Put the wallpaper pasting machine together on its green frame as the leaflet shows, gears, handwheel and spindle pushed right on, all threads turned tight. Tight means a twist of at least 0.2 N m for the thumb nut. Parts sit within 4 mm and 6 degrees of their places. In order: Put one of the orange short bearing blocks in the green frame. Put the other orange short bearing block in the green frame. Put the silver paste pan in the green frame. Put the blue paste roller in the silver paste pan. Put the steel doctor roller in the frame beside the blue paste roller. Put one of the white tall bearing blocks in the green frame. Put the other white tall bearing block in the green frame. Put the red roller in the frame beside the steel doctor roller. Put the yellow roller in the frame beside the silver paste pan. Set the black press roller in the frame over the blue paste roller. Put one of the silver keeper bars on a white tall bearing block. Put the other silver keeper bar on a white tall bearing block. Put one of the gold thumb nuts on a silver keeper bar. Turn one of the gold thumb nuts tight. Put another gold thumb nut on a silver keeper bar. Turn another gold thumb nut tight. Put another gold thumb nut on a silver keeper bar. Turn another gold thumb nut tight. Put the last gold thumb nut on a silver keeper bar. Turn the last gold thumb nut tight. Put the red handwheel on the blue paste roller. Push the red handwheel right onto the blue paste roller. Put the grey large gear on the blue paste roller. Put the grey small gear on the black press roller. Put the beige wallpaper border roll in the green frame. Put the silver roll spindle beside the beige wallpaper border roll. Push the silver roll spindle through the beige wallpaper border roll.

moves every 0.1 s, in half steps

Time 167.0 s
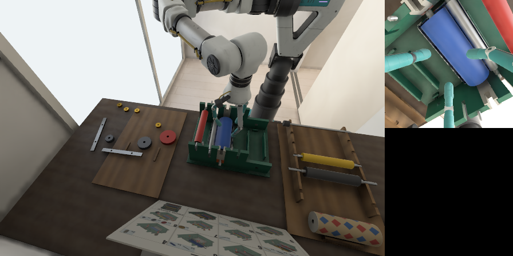C551 R535627352499600501484499599062t500462700i532519699m468519700e482546421

R657510459498520499500
R655510458498520499500e576500391
R655510458500520500500e584500393
R655510458498520499500e596498395
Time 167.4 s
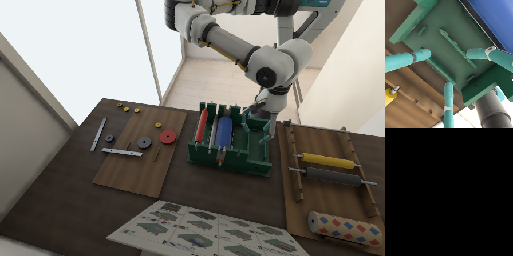C551 R559629345500600501495499600062t500462700i532519699m468519700e494546402

R658510458498522499500
R657510459497522500500
R657510459497522500500
R655510458497520500500
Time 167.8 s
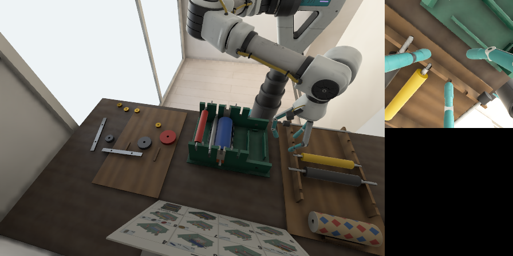C551 R585631337500600501507500600062t500462700i532519699m468519700e512546386

R655510458498520499500
R654512460498520499500
R643514463498518499500
R622520470498516499500
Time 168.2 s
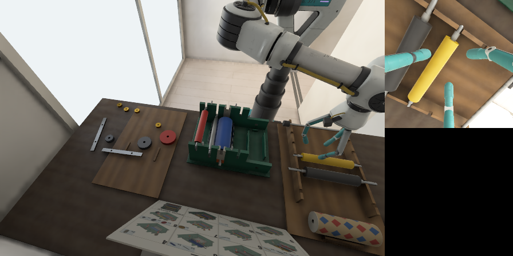C551 R606633331500600501517499599062t500462700i532519699m468519700e533548375

R583528479
R545536490497506500500
R515530497
R504518501
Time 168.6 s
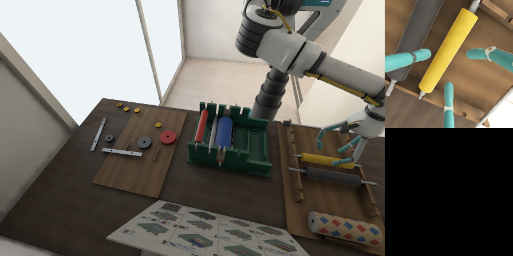C551 R620638328500600500523500597062t500462700i532519699m468519700e543552371

hold
R502500501
hold
hold
R502516501
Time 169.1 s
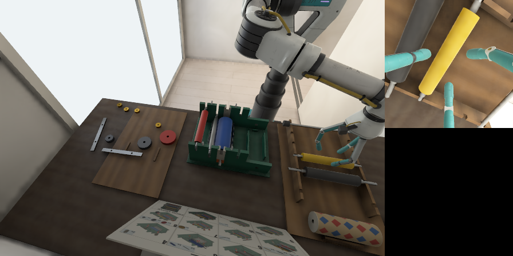C551 R620639328500600500523500597062t500462700i532519699m468519700e543552371

R502532501e504514498
R502546501
R503544500
R502530501
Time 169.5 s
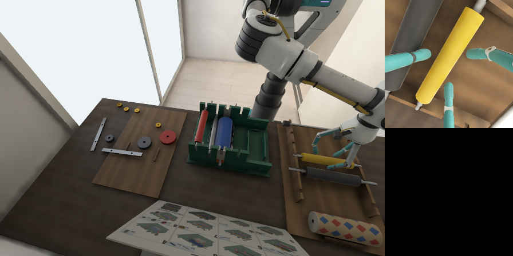C551 R620645328500600500523500597062t500462700i532519699m468519700e544555371

R502516501
hold
hold
hold
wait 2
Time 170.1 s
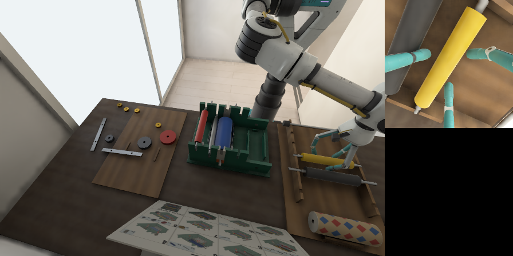C551 R619647328500600500523500597062t500462700i532519699m468519700e544556371

Rt500511501i489494500m511494500
hold
Rt500512500
Rt500513499
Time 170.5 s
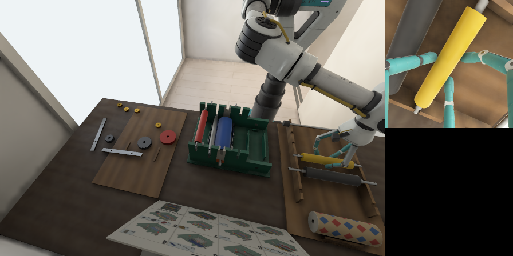C551 R619647328500600500523500597040t500474701i522514700m478514700e544556371

Rt500514499i497497500m502498499
Ri496495500m503496499
Ri496492499m504493498
Ri495490498m505490497
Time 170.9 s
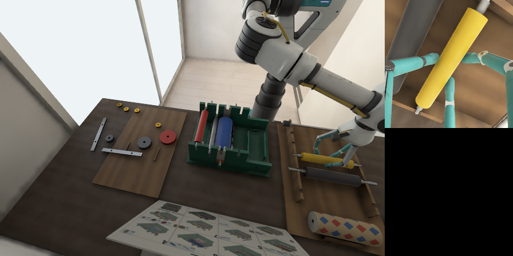C551 R619647327500600500523500597038t500477702i522515700m478515700e544556371

Ri495488497m506488497
Ri495487496m506487497
hold
hold
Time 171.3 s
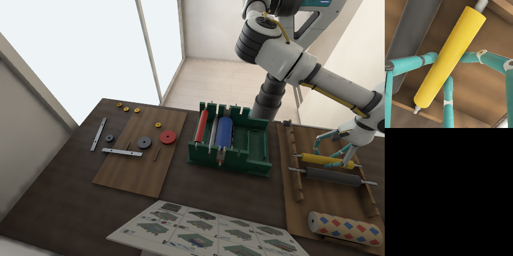C551 R619648328500600500523500597036t500475703i521511699m479511699e544556371

R502476501
R502454501
R502430501
R497418503500502500500
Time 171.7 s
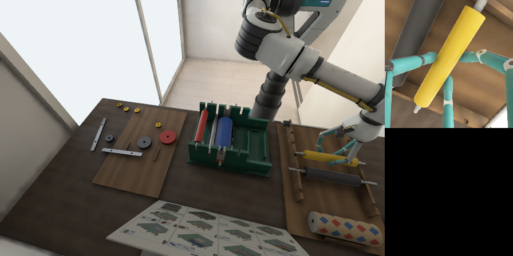C551 R619641328500600500523500597037t500474703i521510699m479511699e543553371

R478416510500512500500
R450420518500528500500
R410438532498552499500
R377452543498572499500
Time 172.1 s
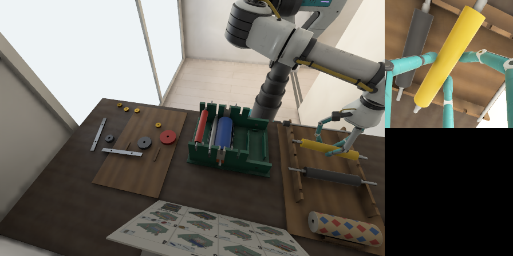C551 R610629330500600499540501592037t500474703i521510699m479511699e536546374

R357464549498586499500
R348470553498592499500
R348472553498594499500e369476588
R348472553498594499500e374478598
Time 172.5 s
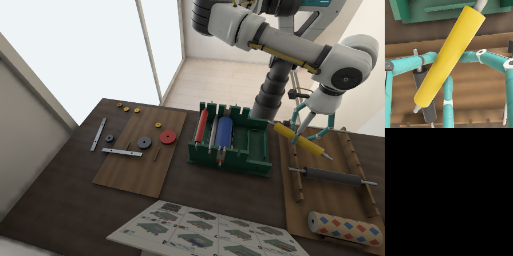C551 R585625338501600497580501560037t500474703i521510699m479511699e513542386

R348472553500594500500e381484604
R348472553501594498500e389490610
R348472553501594498500e397494617
R353474551500590500500e407492620
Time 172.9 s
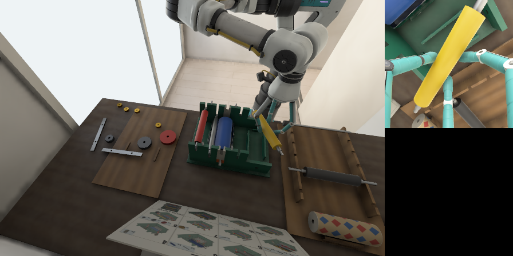C551 R560621346501600496599500512037t500474703i521510699m479511699e494539404

R375482546500578500500
R402494535500562500500
R441516524500540500500
R470530511
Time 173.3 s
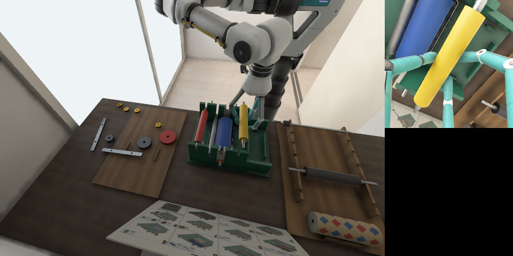C551 R544621352500600496598499479037t500474703i521510699m479511699e484539418

R492528504
hold
R504504501500500503500
hold
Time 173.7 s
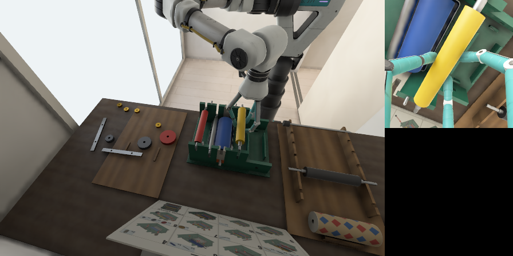C551 R544624352499600496597500477037t500474703i521510699m479511699e483541419

hold
R502496501
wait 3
R502496501
hold
hold
R502498501
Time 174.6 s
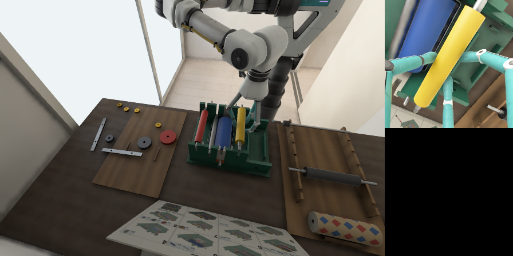C551 R543624352499600496597500477037t500474703i521510699m479511699e484541418

R504502501
R504506501497500500500
R506508500
R504508501
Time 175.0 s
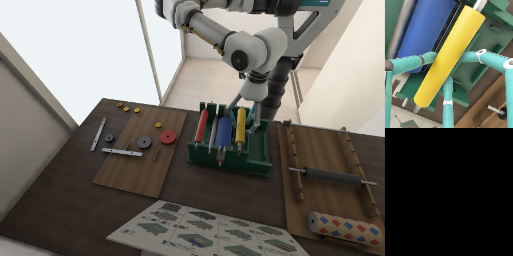C551 R544626352499600495597500477037t500474703i521510699m479511699e483542418

hold
R503502503
R503500505
R503500505
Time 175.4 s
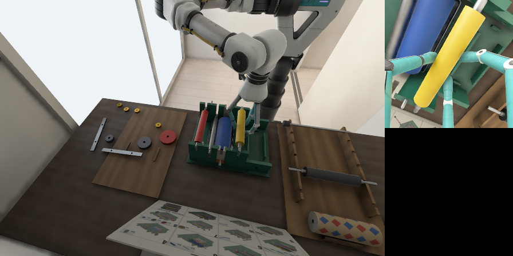C551 R544627352499600495597500477037t500474703i521510699m479511699e483542418

R503502505
R503504503
R503506503503500500500
R502506501
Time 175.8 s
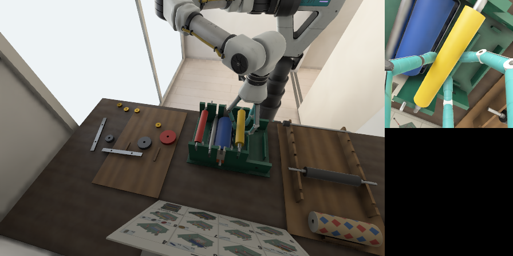C551 R544628352499600495597500477037t500474703i521510699m479511699e483543418

R502506501506500500500
R502506501
R502504501506500500500
hold
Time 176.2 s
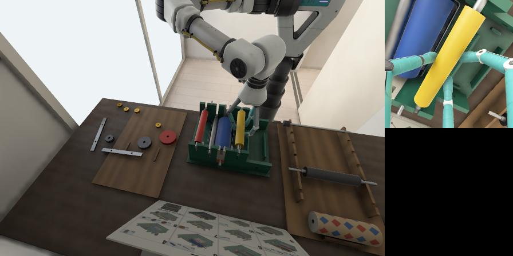C551 R544629352499600498597500477036t500474703i521510699m479511699e484543417

R502498501
hold
hold
R502512501
R503526500
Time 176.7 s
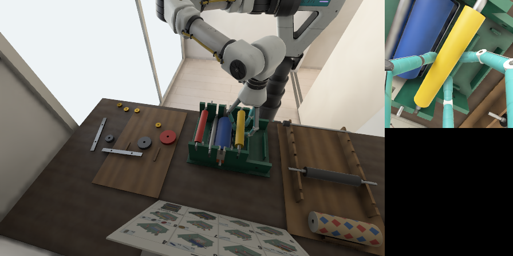C551 R544630352500600499597500477036t500474703i521510699m479511699e484544417

R501536498
R501536498
R502528501
R502520501500500500500
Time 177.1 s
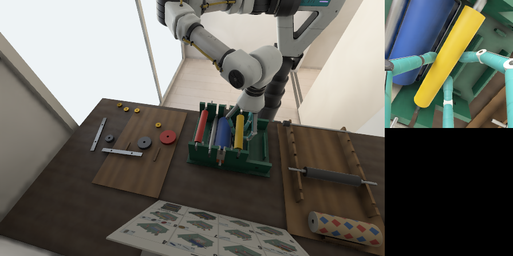C551 R544636352500600499597500477036t500474703i521510699m479511699e484546416

R502510501
hold
hold
hold
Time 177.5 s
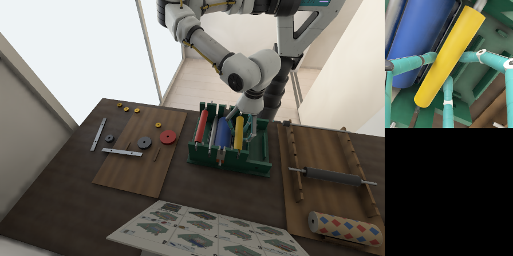C551 R544638352500600499597500477036t500474703i521510699m479511699e484547416

R503498503t500510498i500502501m500501501
Rt500503499i500501500m500501500
Rt500499500i500499500
Rt500497500i501498499m499498499
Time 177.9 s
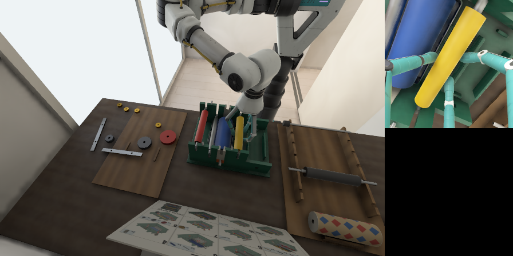C551 R544638352500600499597500477039t500473703i522512699m478513699e484547416

Rt500497500i502499500m498499500
R502498501t500498500i503500500m497500500
Rt500495499i506503500m494502500
Rt500492498i509506500m491505500
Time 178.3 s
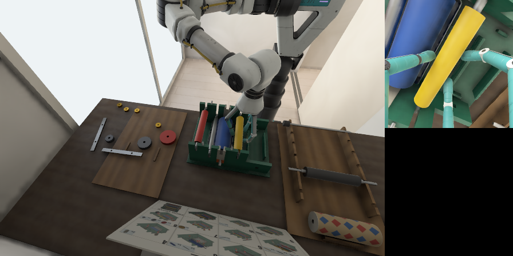C551 R544638352500600499597500477049t500468702i527514699m473514699e484547416

Rt500496498m494505500
Rt500500498i502502500m498502500
Rt500502499i498500500m502500500
Rt500502499i497499500m503499500
R503494503
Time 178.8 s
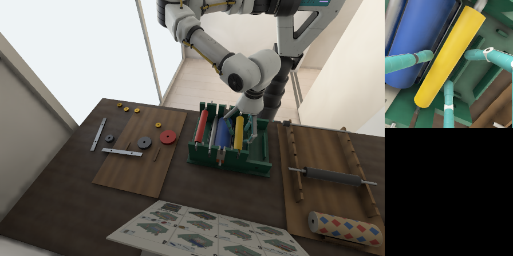C551 R544638352500600499597500477055t500467700i529517699m471517699e484547416

R503484503
R503470503
R502454501e497478510
R502446501
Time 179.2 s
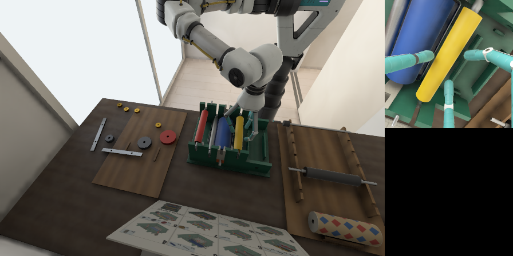C551 R544634352500600499597500477053t500467699i529516699m472516699e484546416

R502446501
R503456503
R502472501
hold
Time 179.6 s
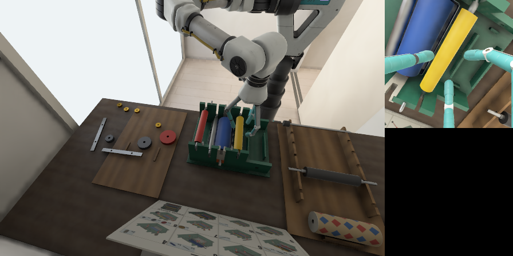C551 R544627352500600499597500477053t500467699i529516699m472516699e484542417

hold
hold
hold
R522498490500496500500t500494500i505503500m495503500
R545500475500490500500t500491500i508504500m492505500
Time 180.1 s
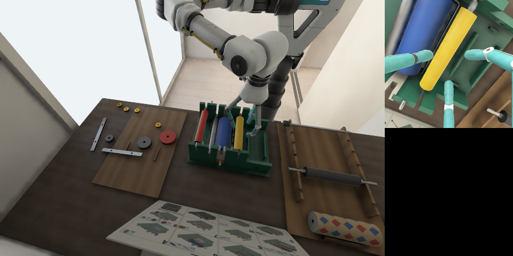C551 R545627351500600499598500478059t500464699i531518699m469518699e484542417

R579504456500484500500m493504500
R606508440500478500500
R626510428500474500500
R638510420500470500500e602504388
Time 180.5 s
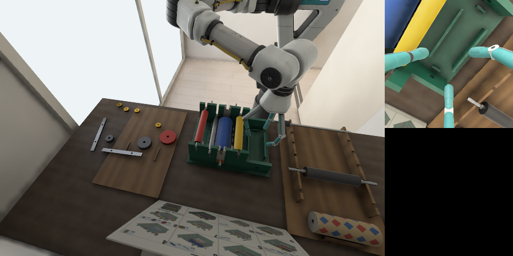C551 R561628341500600500599500490070t500459699i536520699m464521699e494543403

R645510415500470500500
R646510416500470500500
R646510416498470499500
R646510416498470499500
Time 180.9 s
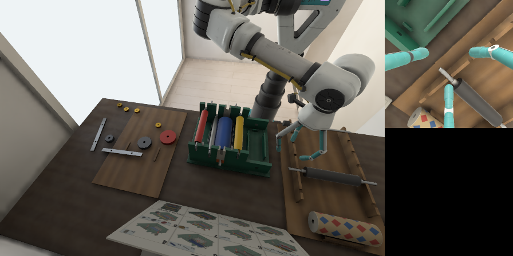C551 R584630327500600501600500507070t500459699i536520699m464521699e514544385

R646510416497470500500
R645510418497470500500
R637510421497470500500
R620516431498474499500
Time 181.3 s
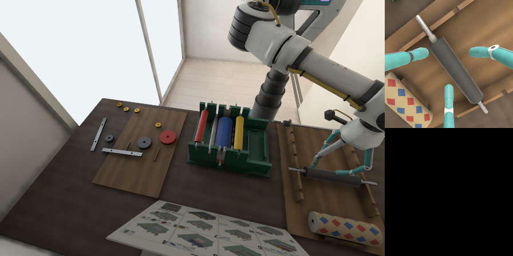C551 R607632314500600501597500524070t500459699i536520699m464521699e538548373

R584526453498482499500
R547536475
R518530491
hold
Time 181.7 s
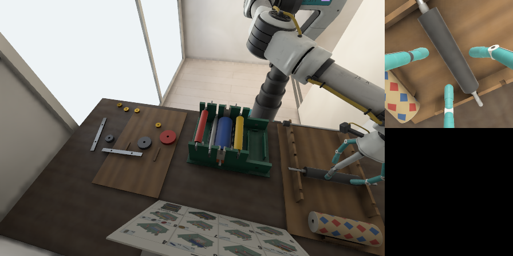C551 R615637309500600501596500529070t500459699i536520699m464521699e551552370

hold
R502500501497500500500
hold
hold
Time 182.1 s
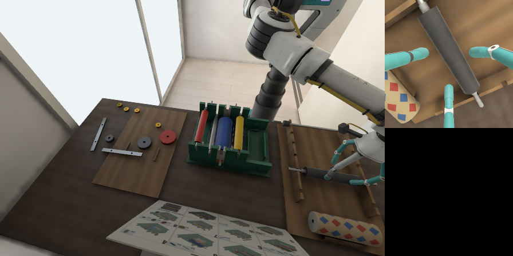C551 R615638309500600500596500530070t500459699i536520699m464521699e551552370

hold
R502510504
R502524504500502500500
R502536504
R502540501
